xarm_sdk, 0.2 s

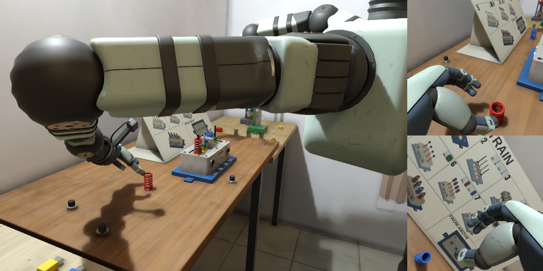R 662 -151 191, 0 0 -100, 86 52 0, 34, tips 12 16 104, 20 63 105, 5 63 105, -8 34 55. L 487 248 64, -14 -68 -72, -98 21 -1, 46, tips 12 -10 105, 20 -71 105, 5 -67 105, -8 -34 55. Base. Camera -137 584 350, 72 -64 -27, -66 -75 3
right.set_servo_cartesian([661.7, -150.6, 191.5, 179.8, -0.1, 121.0])
right.set_gripper_position(361)
right.move_thumb(12.0, 16.0, 104.2)
right.move_index(20.0, 62.8, 105.2)
right.move_middle(5.1, 62.9, 104.9)
right.move_ring(-8.0, 33.6, 55.3)
left.set_servo_cartesian([486.6, 247.6, 64.3, -179.6, -44.0, -102.1])
left.set_gripper_position(487)
left.move_thumb(12.4, -10.3, 104.6)
left.move_index(19.8, -71.1, 105.3)
left.move_middle(5.3, -67.0, 105.3)
left.move_ring(-8.4, -33.8, 55.3)
base.move(0.0, 0.0, 0.0)

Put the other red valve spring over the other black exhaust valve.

right.set_servo_cartesian([661.8, -150.6, 191.4, 179.8, -0.2, 121.0])
right.set_gripper_position(359)
right.move_thumb(12.2, 16.5, 104.4)
right.move_index(20.0, 62.9, 105.1)
right.move_middle(5.0, 62.9, 104.9)
right.move_ring(-8.0, 33.6, 55.4)
left.set_servo_cartesian([485.1, 242.7, 66.8, -179.6, -35.4, -97.7])
left.set_gripper_position(423)
left.move_thumb(12.4, -13.5, 104.5)
left.move_index(19.8, -66.9, 105.3)
left.move_middle(5.3, -63.4, 105.2)
left.move_ring(-8.4, -33.8, 54.9)
